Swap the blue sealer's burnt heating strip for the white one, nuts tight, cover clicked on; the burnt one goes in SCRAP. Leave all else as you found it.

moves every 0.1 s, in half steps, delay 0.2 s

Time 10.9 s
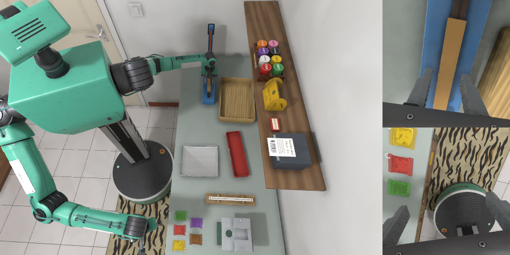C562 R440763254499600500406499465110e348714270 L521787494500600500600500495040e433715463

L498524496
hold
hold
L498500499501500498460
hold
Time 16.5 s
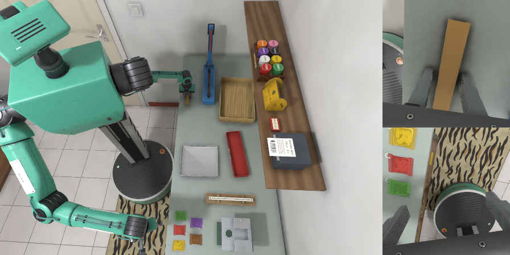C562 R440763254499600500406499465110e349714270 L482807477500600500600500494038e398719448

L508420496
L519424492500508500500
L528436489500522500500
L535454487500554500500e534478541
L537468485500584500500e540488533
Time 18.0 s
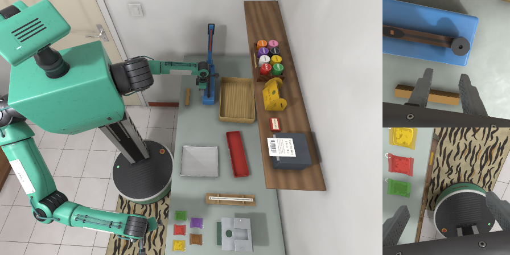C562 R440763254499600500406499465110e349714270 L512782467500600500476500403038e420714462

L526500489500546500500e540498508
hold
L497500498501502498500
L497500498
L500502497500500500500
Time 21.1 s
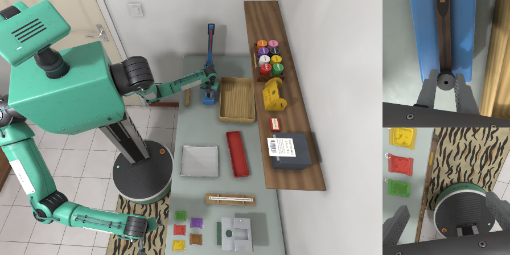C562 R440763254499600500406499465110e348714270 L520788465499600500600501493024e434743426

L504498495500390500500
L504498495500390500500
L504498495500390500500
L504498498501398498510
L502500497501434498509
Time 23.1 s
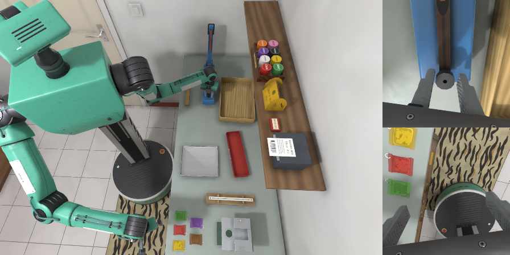C562 R440763254499600500406499465110e348714270 L520788465500600501590500456033e430738436

L500500497498606499500
L500500497500606497500
L500500497501606498500
L497500498501606498500
L497500498500608500500
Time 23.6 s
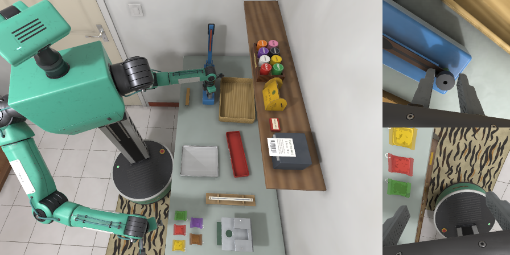C562 R440763254499600500406499465110e348714270 L520788465500600500514500401033e427725453

L500500497500606500500e516452548
L500500497498606499500
L498500496498608499500e517468528
L498498499501608498500e515484514
L498500496501608498500e512498504
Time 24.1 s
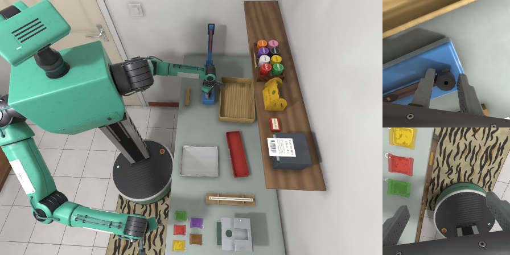C562 R440763254499600500406499465110e348714270 L520788465500600500426500433033e428713465

L498500496501606498500e511506498
L498500496500606500500e509508494
L500500497500606500500e513496503
L498502499500608497500e512496504
L498502499500606497500e515486514
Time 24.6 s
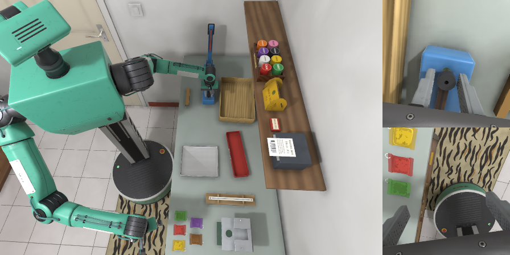C562 R440763254499600500406499465110e348714270 L520787464500600500403500524033e428713465

L498500496501606498500
L500498497501608498500e528452536
L498500499500600500500
L497502498500562500500
L500500497500524500500
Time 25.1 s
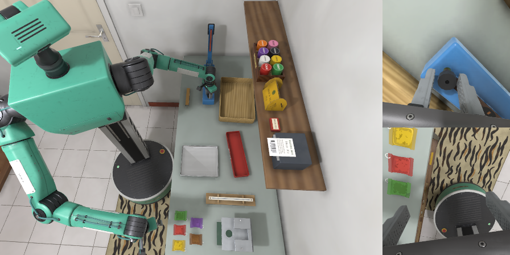C562 R440763254499600500406499465110e348714270 L520788465500600500465500594033e431704471

L498500496
hold
hold
hold
hold
L497500498
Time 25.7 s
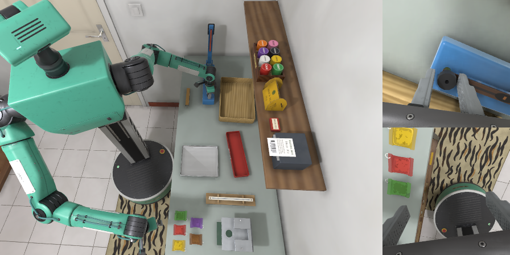C562 R440763254499600500406499465110e348714270 L520788465500600500484500599033e432702472

hold
hold
L498500499
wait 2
L497502498
L497502498501500498467
L497500498
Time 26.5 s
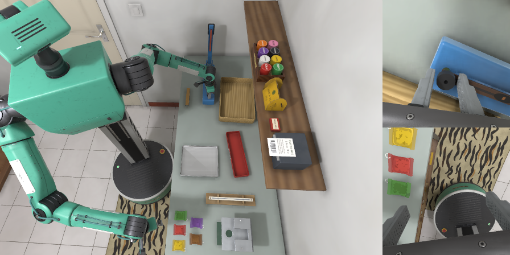C562 R440763254499600500406499465110e348714270 L520788465500600500483500599033e431702472

hold
hold
L498500499500476500500
L498500499500432500500e500536477
L498498499499400502500e489574449
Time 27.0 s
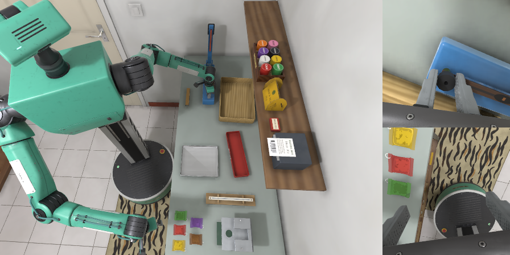C562 R440763254499600500406499465110e348714270 L520788465500600500482500598025e430703472

L498498499499388502500e490586434
L498498499500386500500
L500498500500388500500e506558446
L499498502500388500500
L499498502502388501500
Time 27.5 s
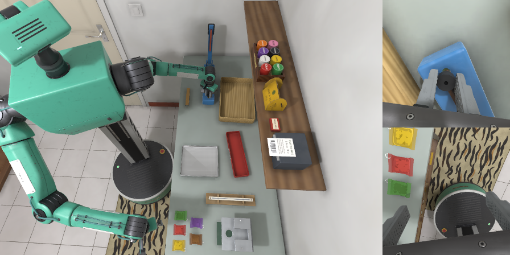C562 R440763254499600500406499465110e348714270 L520788465500600500411500546025e426721458

L499498502500386503500
L499498502499386502500
L499498502500388500500
L497498500502388501500
L497498500500386503500
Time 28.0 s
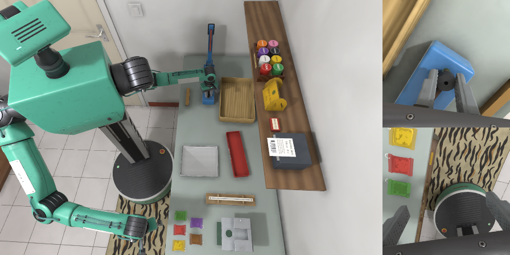C562 R440763254499600500406499465110e348714270 L520788465500600499415500447025e427733443

L497498500500386503500e540542438
L497498500499388502500
L497498500499388502500
L498498499499388502500e554528436
L500498500499388502500
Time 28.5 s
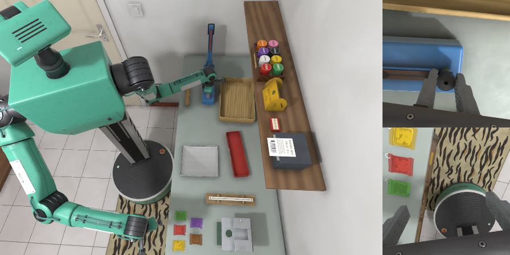C562 R440763254499600500406499465110e348714270 L520788465500600500501500400025e433744426

L500498500500388500500
L500498500500386500500
L501498498500388500500
L501498498500388500500e575504434
L501498498500388500500
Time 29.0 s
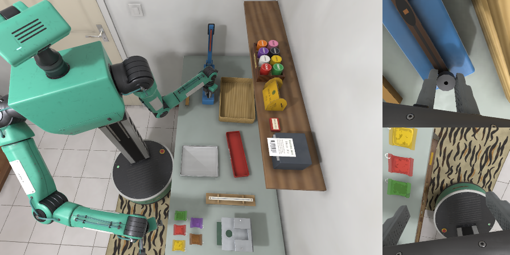C562 R440763254499600500406499465110e348714270 L519788465499600500587500450025e446749406

L501498498500388500500
L503498500500388500500
L503498500500388500500
L503498500500388500500
L504498501500388500500
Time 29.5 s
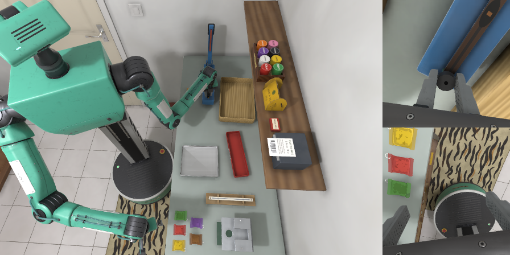C562 R440763254499600500406499465110e348714270 L519788465500600499587501549025e465748388

L504498501500412500510
L504498501501456498509
hold
L500498497500500500500
L500498497500524500500
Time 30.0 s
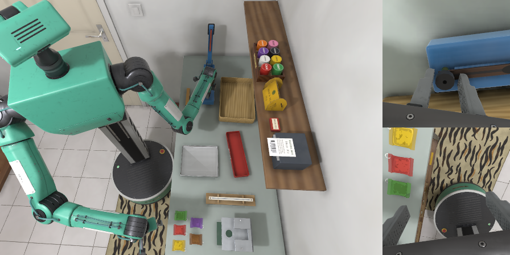C562 R441763254499600500406499465110e348714270 L519788465500600500534500594034e477743380

L501498496503566500500
L500500497503596500500e438524558
L497502498500606500500
L497502498500608500500
L500500497498608499500
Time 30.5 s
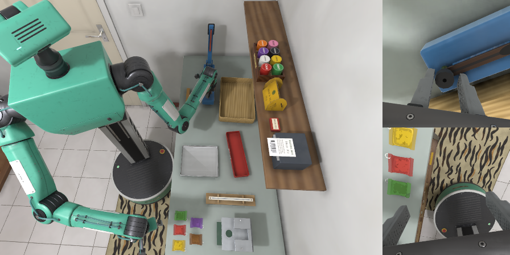C562 R440763254499600500406499465110e348714270 L520787465500600501575500566034e465748388

L500500497498608499500
L498500496500606500500
L497502498501606498500
L497500498500606497500
L500500497498606499500
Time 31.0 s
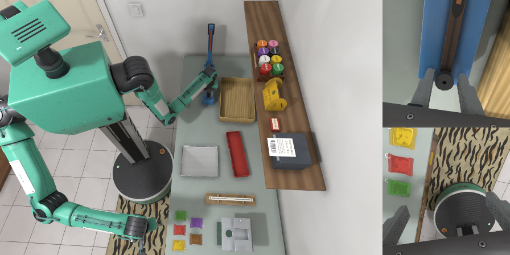C562 R440763254499600500406499465110e348714270 L520787465499600500597501474034e448749405

L500500497500606500500
L500502497501606498500
L497500498500606497500
L498498499498606499500e479470574
L498500499500606500500
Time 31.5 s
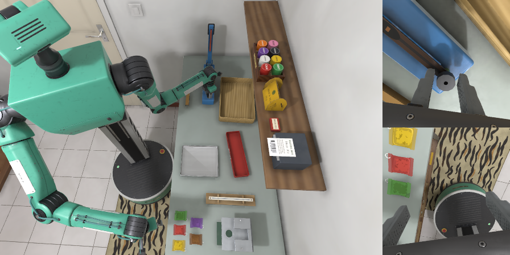C562 R440763254499600500406499465110e348714270 L520788465500600500532500405034e435744424

L500502497501606498500
L498500496501608498500
L498500496498608499500e493458568
L500500497498606499500
L500500497501606498500
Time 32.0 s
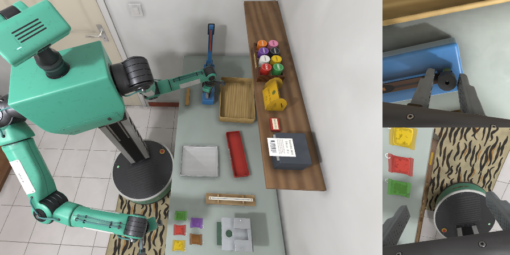C562 R440763254499600500406499465110e348714270 L519788465500600501439500421034e428734442

L500498497501606498500e504452561
L498500496498606499500
L497500498498608499500
L498500499501608498500e514450551
L500500497501606498500
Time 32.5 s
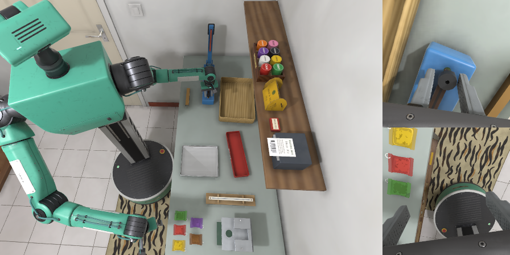C562 R440763254499600500406499465110e348714270 L520788465500600500400500505034e426721457

L498500496500606500500
L497500498500606500500e523450543
L498500499500606497500
L498500499500608497500e526454535
L497498498500584500500
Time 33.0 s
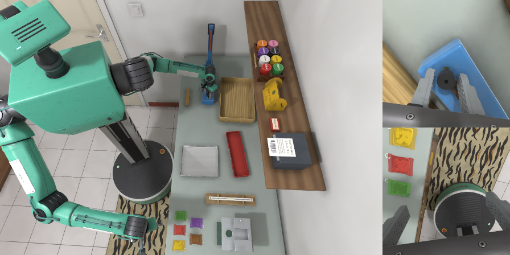C562 R440763254499600500406499465110e348714270 L519788465500600500448500586034e429708469

L498500496500542500500
hold
hold
hold
L497500498
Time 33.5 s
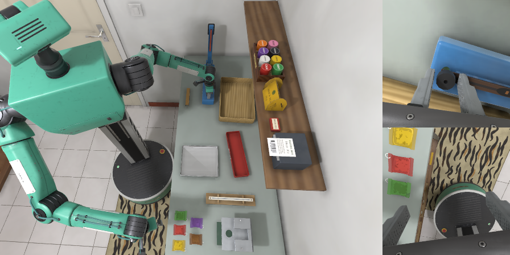C562 R440763254499600500406499465110e348714270 L520788465500600500494500600034e431703472

L494500498500500500467
hold
hold
hold
L497500498500492500500
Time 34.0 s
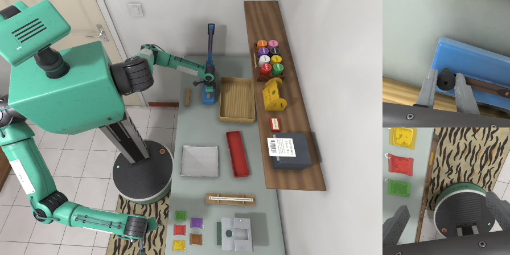C562 R440763254499600500406499465110e348714270 L519787465500600500494500600025e430703472

L497500498502454501500
L498500499502412501500e496546469
L498500499500390500500
L498500499499384502500e498558456
L498500499499386502500
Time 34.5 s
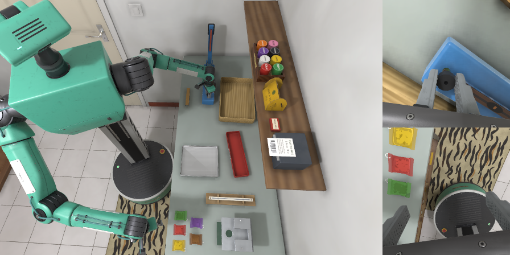C562 R440763254499600500406499465110e348714270 L519787465500600500445500583025e427710467

L498500499500386500500e504556452
L497500500502386501500
L497500500500386503500e513554447
L497500500500386503500
L497500500499386502500e520552440
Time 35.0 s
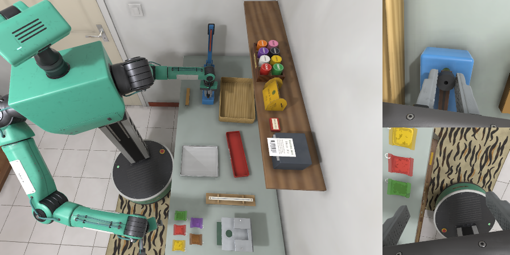C562 R440763254499600500406499465110e348714270 L519787465500600500400500494025e425724454

L497500500500386500500
L497500500500386503500
L497500500500386503500e535544438
L497500500499386502500
L498500499500386500500
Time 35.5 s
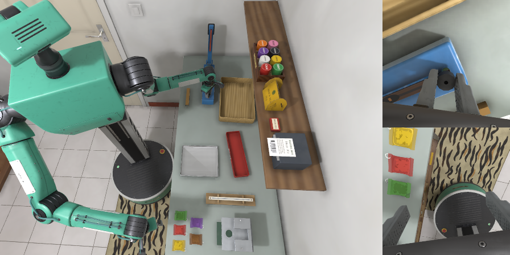C562 R440763254499600500406499465110e348714270 L519787465500600500455500411025e429737436

L498500499499386502500e548532434
L498500499499386502500
L498500499500386500500
L498500499500386500500
L498500499500386500500e568516434
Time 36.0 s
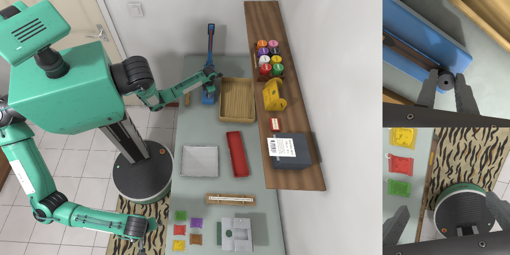C562 R440763254499600500406499465110e348714270 L519787465500600500555500416025e438746417

L498498499500386500500
L501498498500386500500
L501498498500386500500
L501498498500386500500
L501498498500386500500
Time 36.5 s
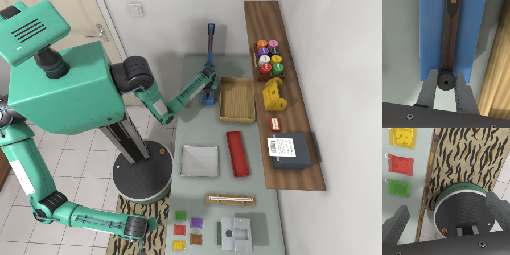C562 R440763254499600500406499465110e348714270 L519787465500600500600500505025e453750398

L501498498500386500500
L503498500498386499500
L503498500498394499510
L503498500500434500509
L503500500500476500500
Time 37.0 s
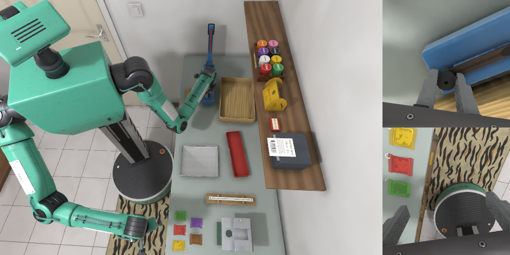C562 R440763254499600500406499465110e348714270 L518787465500600500547500588030e473745382

hold
L500498497500508500500
L500498497501546498500
L500500497501588498500
L497500498500612500500
